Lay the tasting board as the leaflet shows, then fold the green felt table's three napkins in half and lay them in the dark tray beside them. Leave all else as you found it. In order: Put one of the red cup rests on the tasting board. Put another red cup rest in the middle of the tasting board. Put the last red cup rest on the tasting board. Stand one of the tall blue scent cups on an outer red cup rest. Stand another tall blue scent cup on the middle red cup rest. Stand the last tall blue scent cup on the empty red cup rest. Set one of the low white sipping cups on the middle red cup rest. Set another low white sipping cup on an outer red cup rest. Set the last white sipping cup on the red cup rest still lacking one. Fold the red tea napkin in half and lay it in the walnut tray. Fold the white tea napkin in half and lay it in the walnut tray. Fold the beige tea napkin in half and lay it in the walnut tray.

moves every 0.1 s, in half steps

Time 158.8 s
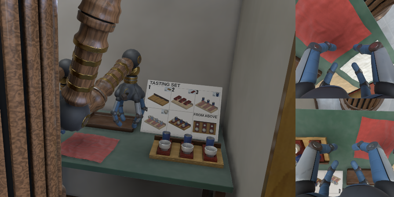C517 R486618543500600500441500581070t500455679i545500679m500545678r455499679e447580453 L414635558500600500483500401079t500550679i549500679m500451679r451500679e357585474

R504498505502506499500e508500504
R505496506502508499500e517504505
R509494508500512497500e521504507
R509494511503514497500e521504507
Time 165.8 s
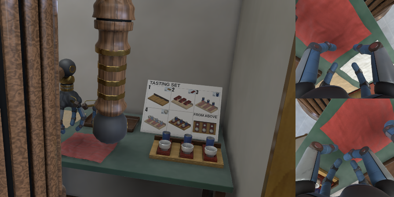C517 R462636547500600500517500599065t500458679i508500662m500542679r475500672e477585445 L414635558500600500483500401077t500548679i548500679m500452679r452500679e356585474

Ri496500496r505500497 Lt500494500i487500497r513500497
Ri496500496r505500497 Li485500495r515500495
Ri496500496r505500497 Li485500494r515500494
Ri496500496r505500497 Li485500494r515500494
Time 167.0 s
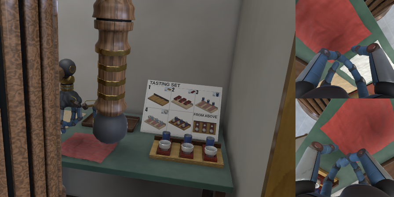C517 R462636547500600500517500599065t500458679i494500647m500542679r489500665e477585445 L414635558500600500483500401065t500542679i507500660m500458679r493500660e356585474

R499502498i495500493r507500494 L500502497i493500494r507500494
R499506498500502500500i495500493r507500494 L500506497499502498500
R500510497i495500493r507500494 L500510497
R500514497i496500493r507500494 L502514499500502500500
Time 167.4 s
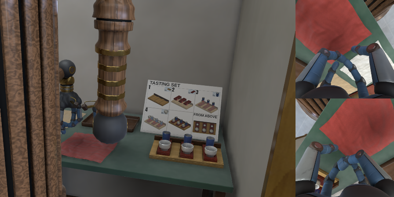C517 R462637547500600500518500598065t500458679i488500638m500542679r496500659e477585445 L414637558500600500482500402065t500542679i507500660m500458679r493500660e356585473

R500518497500502500500i496500493r507500494 L502518499
R500522497i496500493r506500494 L500522497500502500500
R499524498500502500500i496500493r506500494 L500522497
R499522498500502500500i496500493r506500494 L500522497500502500500
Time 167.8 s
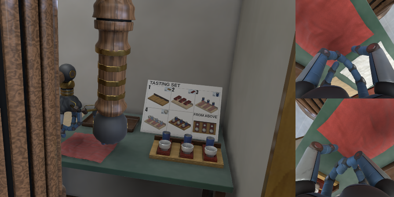C517 R462642547500600500519500598065t500458679i484500629m500542679r500500655e477585445 L414642558500600500481500402065t500542679i507500660m500458679r493500660e356585473

R500522497500504500500i497500493r506500494 L500524497500504500500
R500522497i497500494r506500494 L500522497
R500522497500502500500i497500495r506500494 L500522497502502499500
R500522497500502500500i497500496r506500493 L500522497
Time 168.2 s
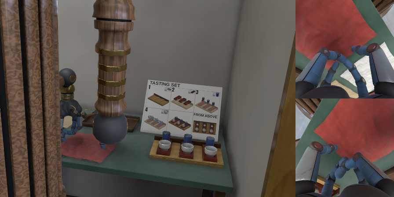C517 R462647547500600500521500598065t500458679i479500621m500542679r504500652e477585444 L414647558500600499479499402065t500542679i507500660m500458679r493500660e355585473

R499520498500502500500i497500496r506500493 L500520497500502500500
R499516498500502500500i497500496r506500493 L500516497500502500500
R499510498i497500496r506500493 L500512497
R500508497r505500493 L500506497500502500500
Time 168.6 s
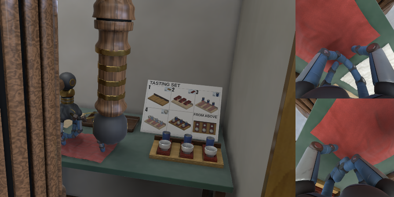C517 R461651547500600499523501597065t500458679i475500614m500542679r508500647e477585444 L414651558500600499478500403065t500542679i507500660m500458679r493500660e355585472

R500504497i499500499r505500493 L500502497
Rr505500493
Rr505500493
Rr505500493
Rr505500493
Rr505500493
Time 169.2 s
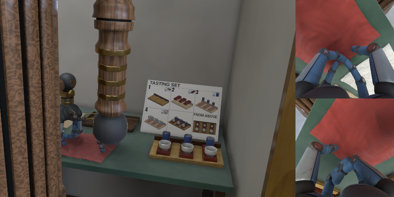C517 R462651547500600499523500597065t500458679i473500611m500542679r512500642e477585444 L414651558500600499477499403065t500542679i507500660m500458679r493500660e355585472

Rr505500493 Li496500500r504500500
Rr505500493 Li493500494
Rr505500493 Li493500494r504500500
Rr505500493 Li493500494r504500500
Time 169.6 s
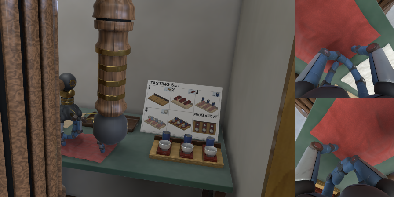C517 R462651547500600499523500597065t500458679i474500611m500542679r514500640e477585444 L414651558500600499477499403065t500542679i507500660m500458679r492500663e355585472

Rt500500499 Li493500494r504500500
Rt500502498 Lr504500500
Rt500503498 Lr504500500
Rt500504498 Li493500494r504500500
Rt500503498 Lr504500500
Rt500503498 Lr503500500
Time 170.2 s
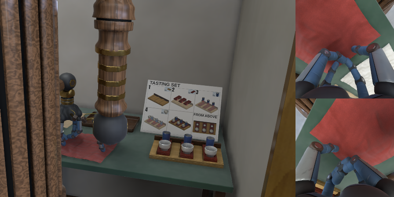C517 R462651547500600499523500597061t500462676i474500611m500542679r514500640e477585444 L414651558500600499477499403065t500542679i504500658m500458679r490500669e355585472

Li494500494r503500500
Li494500494r502500501
Li494500494
Li494500494r504500500
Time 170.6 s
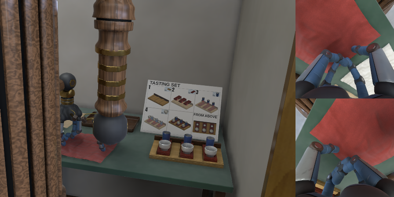C517 R462651547500600499523500597059t500464675i474500611m500542679r514500640e477585444 L414651558500600499477499403065t500542679i497500651m500458679r491500671e355585472

Li494500494r508500495
Li495500493
Li495500493r508500494
Li495500493r508500494
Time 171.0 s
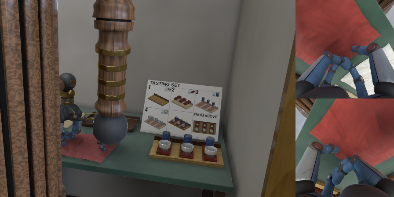C517 R462651547500600499523500597059t500464675i474500611m500542679r514500640e477585444 L414651558500600499477499403065t500542679i490500642m500458679r498500666e355585472

Li495500493r507500494
Li495500493r507500494
Li496500493r507500494
Li496500493r507500494
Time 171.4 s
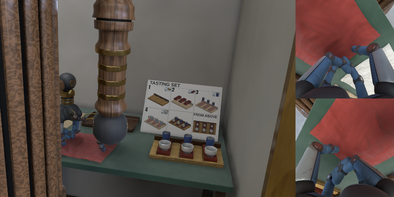C517 R462651547500600499523500597059t500464675i474500611m500542679r514500640e477585444 L414651558500600499477499403065t500542679i486500634m500458679r503500662e355585472

Li496500493r507500494
Li496500493r507500494
Li497500493r507500493
Li497500494r507500493
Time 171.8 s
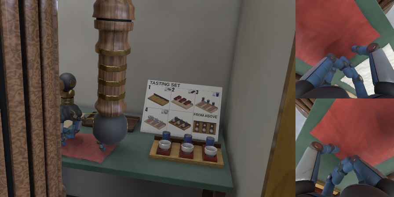C517 R462651547500600499523500597059t500464675i474500611m500542679r514500640e477585444 L414651558500600499477499403065t500542679i482500625m500458679r509500657e355585472

Li497500495r506500493
R500504497 L502502499i497500496r506500493
R500508497 L502506499i497500496r506500493
R500508497 L499508498i497500496r506500493
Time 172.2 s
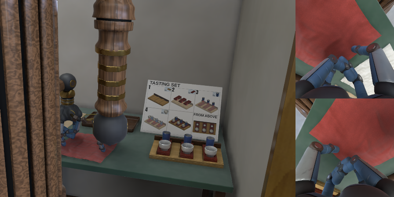C517 R462652547500600499523501597059t500464675i474500611m500542679r514500640e477585444 L414652558500600499477499403065t500542679i478500618m500458679r513500652e355585473

R500508500 L499508498i497500496r506500493
R500506500 L500506497i497500497r506500493
R500506497 L500504497r506500493
Lr506500493
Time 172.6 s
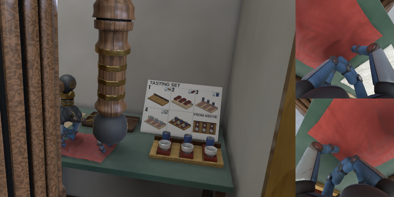C517 R462653547500600500523500597058t500464675i474500611m499541678r514500640e477585444 L414653558500600500477500403065t500542679i475500613m500458678r516500648e355585472

L500504497500500500500t500500499r506500492
Lt500499498
Lt500498498
Lt500499500r505500493
R499506496 Lt500501501
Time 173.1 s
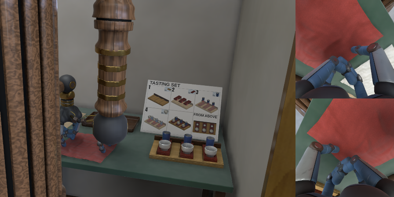C517 R462653547500600501523499597058t500464675i474500611m499541678r514500640e477585444 L414653558500600500477500403063t500541677i475500613m499459678r516500646e355585472

Lt500501501
L499504498t500498499r505500493
Lt500496498
Lt500496498r505500493
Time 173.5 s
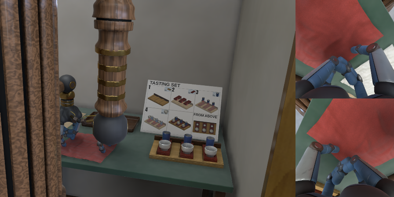C517 R461653547500600501523499597058t500464675i474500611m499541677r514500640e477585444 L414653558500600500477500403060t500538676i475500613m499459678r516500646e355585472

L499504496t500497498r505500493
hold
Rt500505502m501496501 Lr505500493
Rt500503504
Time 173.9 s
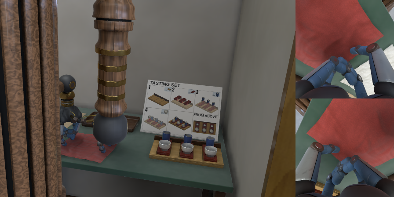C517 R461653547500600501523499597055t500466676i474500611m499540678r514500640e477585444 L414653558501600500477501403058t500536675i475500612m499459678r516500645e355585472

Rt500503503 Lr505500493
Rt500503503m501496501
Rt500503503m501496501 Lr505500493
Rt500503503m501496501
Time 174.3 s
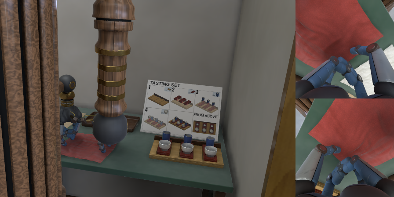C517 R461653547500600499523501597048t500470680i474500611m500538679r514500640e477585444 L414653558501600501477501403058t500536675i474500612m499458678r516500645e355585472

Rt500503503m501496501 Lr505500493
Rt500503503m500496501
Rt500505502m500496501 Lr505500493
Rt500507500m500496501
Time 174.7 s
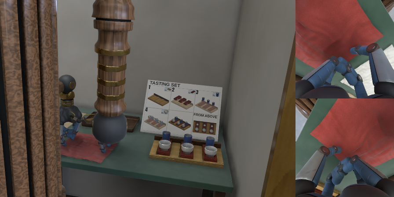C517 R461652546500600498522502597041t500473682i474500611m500533681r514500640e477585445 L414653558501600501477501403058t500536675i474500612m499458678r516500645e355585472

Rt500510498m500496501
Rt500512496m500496500 Lr505500493
Rt500513495m500496500
R502512496t500512495m500496500
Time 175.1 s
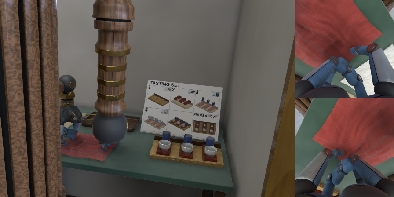C517 R461653548500600500523500597020t500487678i474500611m500526679r514500640e477585445 L414654558501600500477501403057t500536675i474500612m499460677r516500644e355585472

Rt500511495m500496500 Lt500497504m501504501r505500493
Rm500496500
Rm500496500 Lt500497503
Rm500496500 Lt500497503m500504501
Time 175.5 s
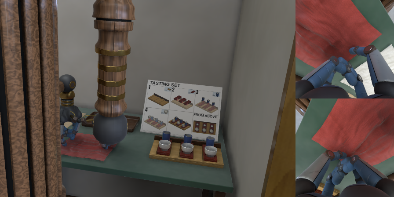C517 R462653547500600501523499597009t500495674i474500611m500524679r514500640e477585444 L414653558500600500477500403052t500533679i474500612m500462679r516500644e355585472

Rm500496500 Lt500497503m500504501
Rm500496500 Lt500497503
Rm500496500 Lt500497502m500504500
Rm500496500 Lt500497502m500504500
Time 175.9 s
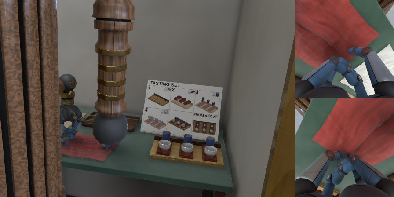C517 R462653547500600501523499597006t500495674i474500611m500521679r514500640e477585444 L414653557500600498477498403045t500530681i474500612m500466679r516500644e356585473

Rm500496500 Lt500497502m500504500
Rm500496500 Lt500497502m500504500
Rm500496500 Lt500495501m500504501r505500493
Rm500496500 Lt500491498m500504500
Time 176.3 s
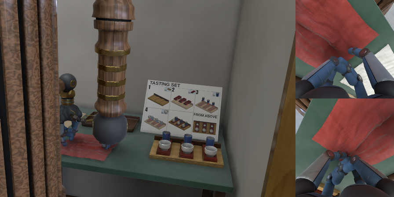C517 R462653547500600501523499597002t500495674i474500611m500517679r514500640e477585444 L414652557500600497477497403039t500528684i474500612m500470680r516500644e356585473

Rm500496500 Lt500486495m500504501
Rm500496500 Lt500486494m500504500
Rm500496500 Lt500486494m500504500
Rm500496500 Lt500487494m500503501
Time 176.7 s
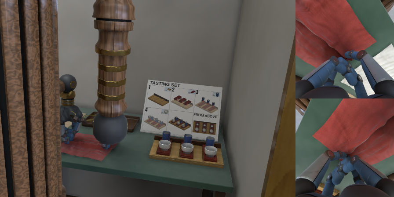C517 R462653548500600501523499597000t500495674i474500611m500514679r514500640e477585444 L414653558500600499477499403015t500511677i474500612m500477679r516500644e356585473

Rm500496500 Lt500489495m500500501
Lt500495498
hold
hold
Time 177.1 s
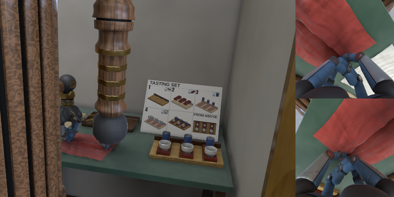C517 R462653548500600501523499597000t500495674i474500611m500513680r514500640e477585444 L414653558501600500477501403008t500504674i474500612m500477679r516500644e355585472

hold
hold
R499508493
L498504494
R499506493
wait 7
R501504494
hold
R501506494
L497506497
hold
hold
Rt500500501r507500487 Lt500501501r508500487
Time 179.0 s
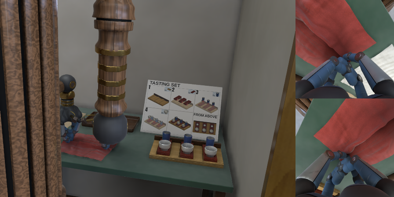C517 R462653547500600500523500597000t500495675i474500611m500513680r514500640e477585444 L414653558501600500477500403007t500504674i474500612m500477679r516500644e355585472

L499504496
R501504494 L499502496t500501501
Rr507500487 Lr508500487
hold
Lr508500487
hold
Lr508500487
hold
Lm500507500r508500487
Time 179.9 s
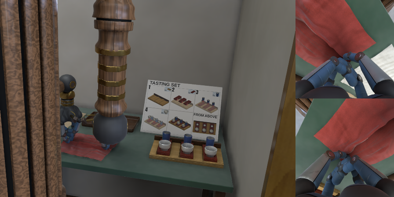C517 R462653547500600500523500597000t500494676i473500610m500513680r514500640e477585444 L414653558500600500477500403009t500505675i474500610m500477679r517500641e355585472

hold
hold
hold
hold
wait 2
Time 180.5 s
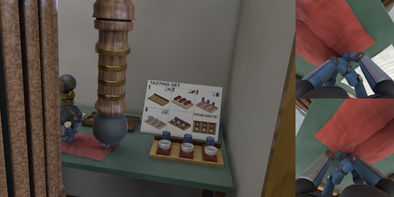C517 R462653547500600500523500597000t500494676i473500610m500513680r514500640e477585444 L414653558500600500477500403002t500505675i474500610m500484679r517500641e355585472

hold
hold
hold
Rm500491494
hold
hold
Rm500493496
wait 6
R500500497 L499500496
R500498497
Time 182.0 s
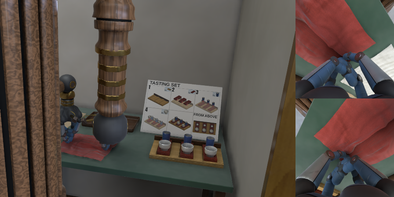C517 R462653547500600500523500597000t500493676i473500610m500509677r514500640e477585444 L414653558500600500477500403002t500505675i474500610m500484679r517500641e355585472

Lm500502500
R499498498 L499498498m500503499
Lm500504499
R500496500 L499496498
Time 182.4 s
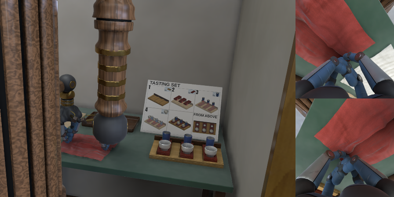C517 R461653547500600499523501597000t500492677i473500610m500508677r514500640e477585444 L414653558500600499477500403000t500505675i474500610m500487679r517500641e355585472

R502494499 L500494497
R500492497 L500492497
R500490497 L500490497
R500488497 L500488500
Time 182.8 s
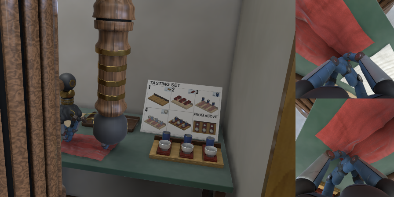C517 R462651547500600500523500597000t500492677i473500610m500508677r514500640e477585444 L414651558500600500477500403000t500505675i474500610m500487679r517500641e355585472

R500486497 L500486500
hold
L500496497
hold
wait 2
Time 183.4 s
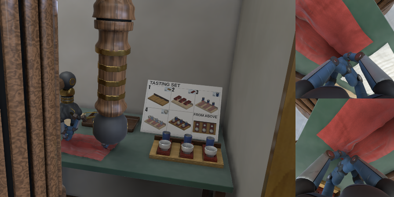C517 R462650547500600499523501597000t500492677i473500610m500508677r514500640e477585444 L414650558500600499477500403000t500505675i474500610m500487679r517500641e355585472

R500494497500498500500t500487502i537500562m500513502r465500539 L500496500500502500500t500515503i536500562m500492500r468500534
R500490497500496500500t500482502i543500563m500519502r459500540 L500492500500504500500t500520504i543500564m500486501r465500534
R499486498500492500500t500481501i549500555m500523503r457500531 L502486499500506500500t500523503i551500557m500482501r464500526
R499484498501490502500t500481501i544500525m500521501r475500506 L502482496501510502500t500519501i540500526m500481501r473500508
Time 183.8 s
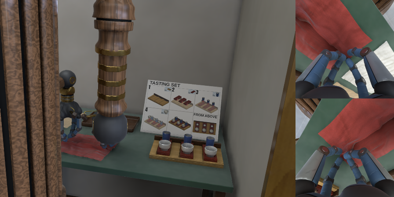C517 R461647547500600500518500598034t500473678i514500671m500527679r473500679e477585444 L414648558500600499473500404035t500528679i514500671m500473679r480500675e355585473

R499484498501486502500t500486501i529500511 L500482497501514502500t500514500i530500511m500486500
R499486498500482500500i518500506 L502484499502518499500
R498490501502480499500t500498499 L503488500502520499500t500502499
R498494501502480499500 L502494499500520500500
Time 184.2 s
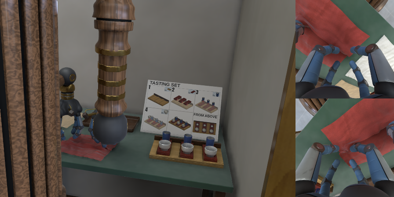C517 R461645547500600500505500600056t500463679i537500679m500538679r463500679e477585444 L414645558500600500460500408056t500538678i536500679m500462679r463500679e355585473

R499496498500480500500 L502496496500520500500t500499500i502500500
R499496498500478500500t500499500 L502496496500522500500t500500501
R499496498500478500500 L502496499500522500500
R499496498500480500500 L502496499500520500500
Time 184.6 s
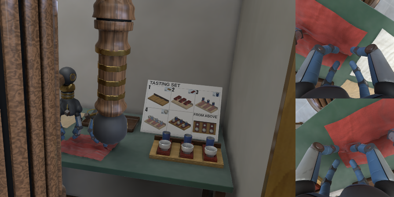C517 R461644547500600500488500599056t500462678i537500679m500538679r462500679e477585444 L415644558500600500446500416056t500537679i538500679m500462679r463500679e355585473

R499496498500480500500 L500496497500520500500
R499496498500478500500 L500494497501522502500
R497494497500478500500 L502494499501522502500
R497494497500480500500 L502496499500520500500
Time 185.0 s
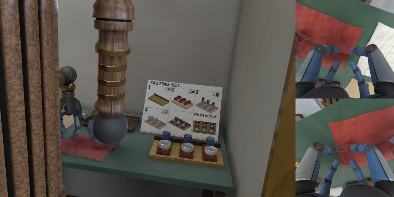C517 R460643547500600500473500596056t500462678i537500679m500538679r462500679e477585445 L415644558500600500433500426056t500538679i538500679m500462679r463500679e355585473

R499496498500480500500 L502496499500520500500
R499496498500478500500 L502496496500522500500
R499496498500478500500 L503496497500522500500
R499496498500480500500 L502496499500520500500
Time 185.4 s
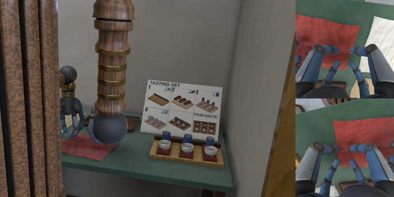C517 R460643547500600500457500590056t500462678i537500679m500538679r462500679e477585445 L415643558500600500422500437056t500538679i538500679m500462679r463500679e355585474

R499496498500482500500 L502496499500518500500
R499496498500484500500 L500496497500516500500
R499496498500488500500 L500496497500512500500
R499498498500492500500 L500496497500508500500
